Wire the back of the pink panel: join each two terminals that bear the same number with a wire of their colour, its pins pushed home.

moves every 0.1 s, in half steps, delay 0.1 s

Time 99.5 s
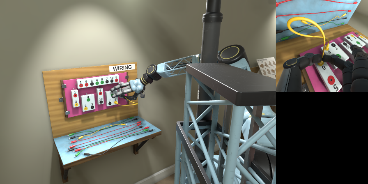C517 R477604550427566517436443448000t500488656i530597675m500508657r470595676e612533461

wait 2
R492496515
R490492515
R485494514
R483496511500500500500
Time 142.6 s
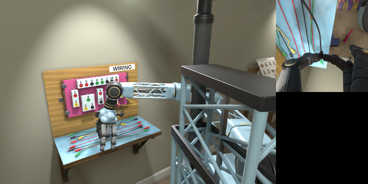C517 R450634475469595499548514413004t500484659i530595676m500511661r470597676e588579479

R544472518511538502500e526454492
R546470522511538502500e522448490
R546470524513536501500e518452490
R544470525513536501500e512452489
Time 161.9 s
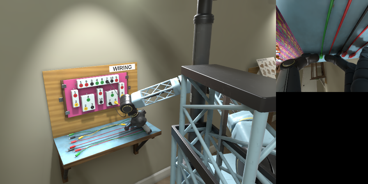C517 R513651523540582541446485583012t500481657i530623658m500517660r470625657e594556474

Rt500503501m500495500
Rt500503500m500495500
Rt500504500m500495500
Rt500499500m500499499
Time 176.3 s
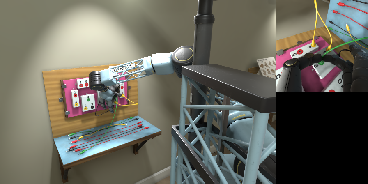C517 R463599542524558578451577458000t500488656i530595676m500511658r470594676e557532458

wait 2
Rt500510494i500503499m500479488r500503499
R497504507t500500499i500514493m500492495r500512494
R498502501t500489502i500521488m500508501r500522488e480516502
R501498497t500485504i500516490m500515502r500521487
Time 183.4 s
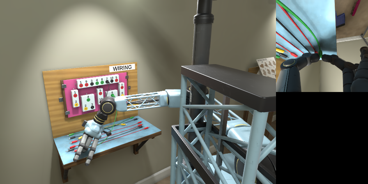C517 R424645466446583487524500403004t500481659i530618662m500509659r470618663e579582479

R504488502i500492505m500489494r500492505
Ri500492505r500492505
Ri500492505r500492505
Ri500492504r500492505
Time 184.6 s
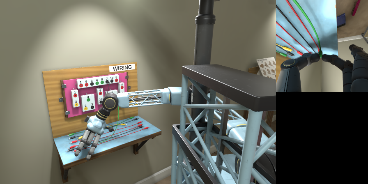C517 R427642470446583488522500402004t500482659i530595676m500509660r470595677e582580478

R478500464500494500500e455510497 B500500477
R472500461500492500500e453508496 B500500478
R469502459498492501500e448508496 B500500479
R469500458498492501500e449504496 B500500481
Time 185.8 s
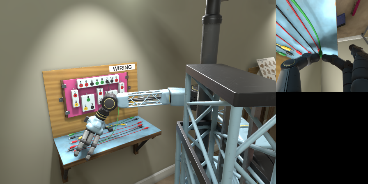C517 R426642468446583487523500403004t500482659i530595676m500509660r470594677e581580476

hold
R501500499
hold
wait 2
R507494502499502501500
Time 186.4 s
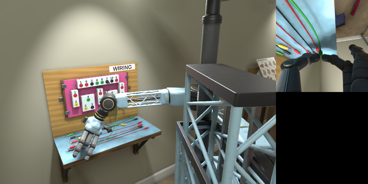C517 R425642467446583487524500403004t500482659i530595676m500509660r470594677e580580476

R513484505494504503500
R522470509489510505500
R531458515483514505500
R542442521477518508500e542510504
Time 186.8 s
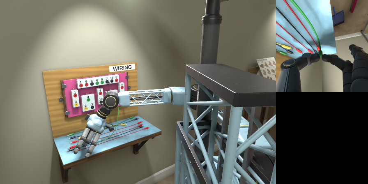C517 R428638468443581485519495402004t500482659i530595676m500509660r470594677e583580477

R549432525474520511500m500489493e552510503
R554426528470522512500t500508495m500487492e559514501
R554422528470524512500t500510494m500485490e559508499
R553422527470524512500t500511493m500483489e558508497
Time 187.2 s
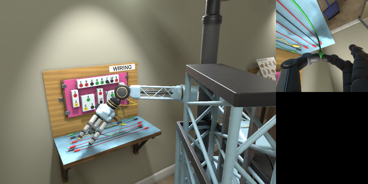C517 R437623473435574480505478403004t500482659i530594676m500509659r470594677e597581477

R553422527470524512500t500513492m500481487e554506496
R552424531469524513500t500515491m500479485e552506494
R552424531469524513500t500516490m500477483e547508494
R549426531470524512500
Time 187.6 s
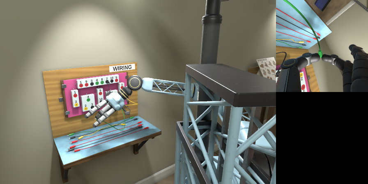C517 R447607479426563478491458410004t500482659i530594676m500509659r470594677e612582476

R546428531470524512500m500477484
R542432532470524512500m500478485
R539436535469524513500e531504492
R534438539469524513500e524504494
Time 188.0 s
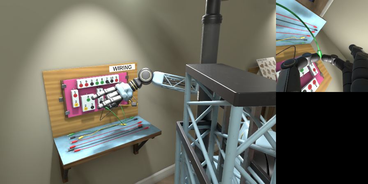C517 R456592486417552479480439423003t500481659i530594676m500508658r470594677e624582473

R530444540470524512500e521500493
R526448542470524512500e513498496
R520454542470524512500
R514464547470524512500
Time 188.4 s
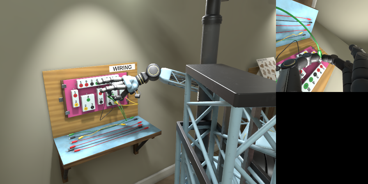C517 R461580494410541484474422443003t500481659i530594676m500508658r470594677e631582471

R506470550471524513500
R500476552471524513500t500517488m500479486
R496482556470526512500
R489488558471524511500
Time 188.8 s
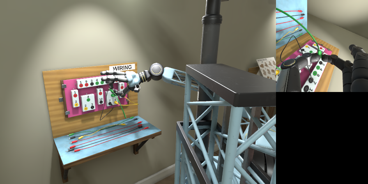C517 R462574505405531492474410465003t500481659i530594676m500508658r470594677e634582470

R482492559474522511500
R477496560481518509500e460500513
R476496556487514507500e452504516
R478500549491508505500e449502516
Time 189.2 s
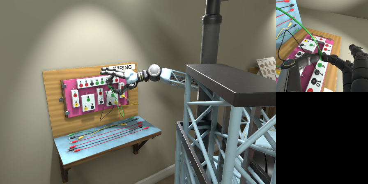C517 R458572517403524501476404484003t500481659i530594676m500508658r470594677e631580471

R481500538e456494512
R487500527t500516489m500481489r500499500e464498509
R493500515500502500500t500513491i500497501m500486492r500497501e467500509
R497502508t500509493i500496501m500491496r500496501e477496505
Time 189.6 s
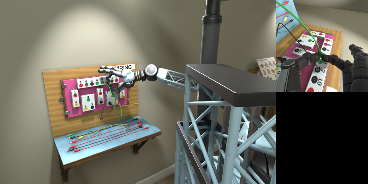C517 R454572525403523503477403488003t500481659i530594676m500508658r470594677e625582473

Rt500509494i500498501r500499500
R501500499t500510495i500501500m500489495r500501500
Rr500503499
hold
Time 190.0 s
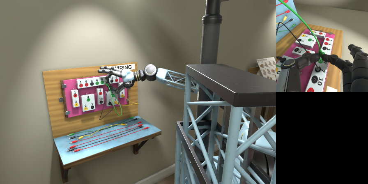C517 R453572525403523503477403488004t500482659i530593677m500509660r470593677e624582473

hold
Rt500510494i500501499m500487493
hold
R506500497
R511500495
R523500489
R533502485
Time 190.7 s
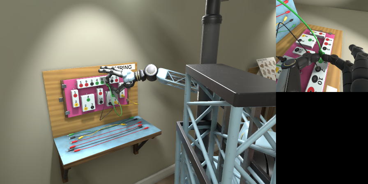C517 R454572525403523503477403488004t500482660i530594676m500509660r470594677e625582473

R544504480503498500500
R550506472506496497500
R552508464510492496500
R548508457514486495500
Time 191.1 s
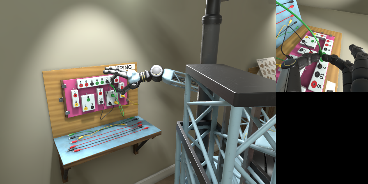C517 R463573520403524503476404485004t500482660i530594676m500509660r470594677e633582470

R535510453520480492500t500512493m500485491r500501500e511520497
R525510451524478491500t500513492m500483490e499510501
R513510447529476489500t500515491m500480488e484506507
R506514448530476488500t500516490m500478486
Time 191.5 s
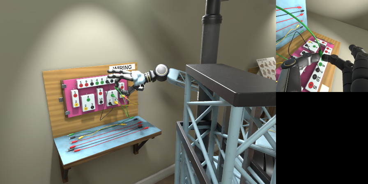C517 R469575510404529495474409468003t500482660i530594676m500509660r470595676e639585468

R500518448529474487500t500518488m500476484
R497522448527474488500m500475483
R493528449529476489500t500519487m500476483
R487532449529476489500
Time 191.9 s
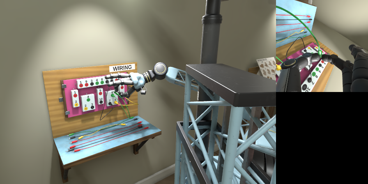C517 R469579499409539485475420446003t500482660i530594676m500508660r470595676e638585469

R480536447530476488500e456488514
R473542448530476488500
R466548450529476487500
R464552451527476488500
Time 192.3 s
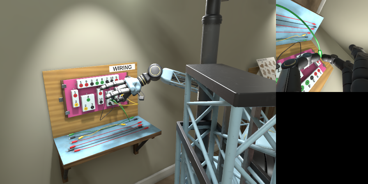C517 R464587489415549480480436426003t500482660i530594676m500508660r470595676e633584471

R457556452529474489500
R454562455529476489500e426490518
R449562458530476488500e418488518
R447564459530476488500
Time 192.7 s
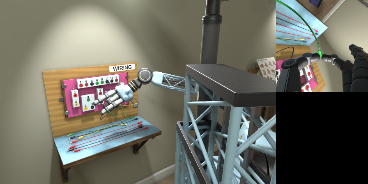C517 R455598479424560477490453412003t500482660i530594676m500508660r470595676e623582474

R444566465530476488500
R441568465529478489500
R439570467529478489500e401486509
R438570470530476488500e398490506
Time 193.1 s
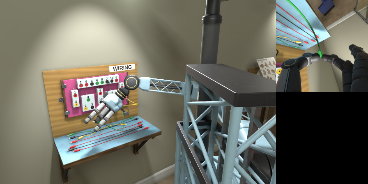C517 R443612472433571478503473404003t500482660i530594676m500508660r470595677e608579476

R438572473530478488500e395492503
R441572476529478489500
R450574479524482491500
R458574482519486493500
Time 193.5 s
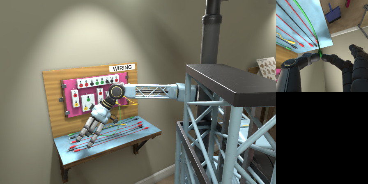C517 R431627467442580483518492402003t500482660i530594676m500508660r470595677e591578477

R469570485513490496500e436516497
R478568491509494497500e449530499
R489562494507496499500t500518488m500478486r500499500e463528499
R497552494503498500500t500515489i500499501m500482489r500498500e475522499
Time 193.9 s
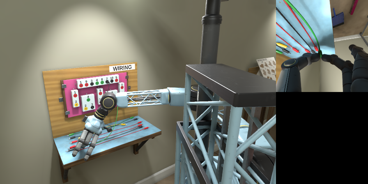C517 R425642465446583486524499403003t500482660i530594676m500508660r470595677e581581476

R502538496t500512491i500498501m500486492r500497501e483518500
R501526499t500511493m500489494r500499500e483516500
R501516499i500499500e483514500
R503510500i500501500r500501500
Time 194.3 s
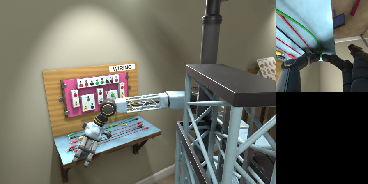C517 R424649464446583486525500403003t500482660i530593677m500509660r470592677e579584477

hold
hold
hold
Rt500508495m500491495r500501500
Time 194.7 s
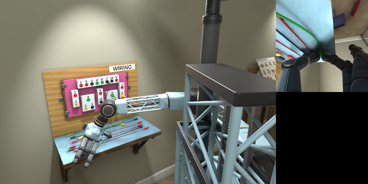C517 R424650464446583486525500403003t500482660i530594677m500509661r470594677e579585477

Rt500503498m500497498r500501500
Rt500499500m500501500r500499500
Rr500499500
Rt500498500m500501500
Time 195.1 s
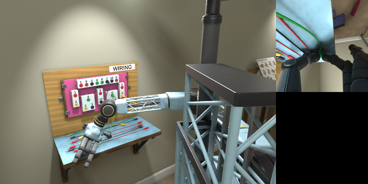C517 R424650464446583486525500403004t500482660i530594677m500510661r470593677e579585477

Rt500498500m500501500
Rt500496500i500504498m500504500r500504498
Rt500495499i500517491m500508499r500516491
Rt500494499i500520488m500510500r500523486
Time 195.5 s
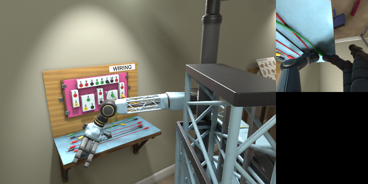C517 R424650464446583486525500403009t500479660i530596676m500512661r470595676e579585477

Rt500497499i500520487m500508500r500520488
Rt500500499i500515489r500516489
Ri500511492
Ri500507495r500506495
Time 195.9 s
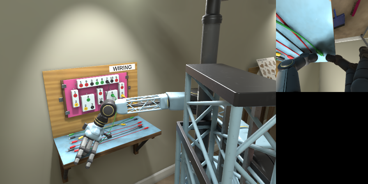C517 R424650464446583486525500403021t500476658i530620661m500521661r470620661e579585477

hold
hold
Ri500501499
Ri500502498r500501499
R500494500
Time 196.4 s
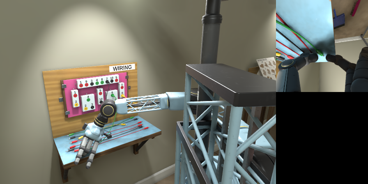C517 R424650464446583486525500403021t500477658i530623659m500521661r470624658e579585477

R500486500
R503470500i500503497
R504456502
R506442503e487472495
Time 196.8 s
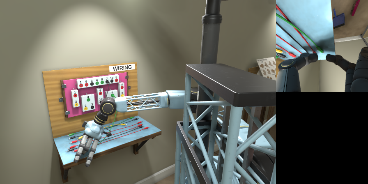C517 R424646464446583486525500403021t500477658i530622659m500521661r470624657e579583477

R506438503e487476495
R506450503e485480495
R504466502e483486497
R503484500e482496498
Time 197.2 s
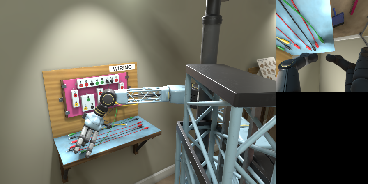C517 R425635465446583486525500403021t500477658i530622659m500521661r470624657e580578476

hold
hold
hold
R501502499500498500500
R501502501500494500500
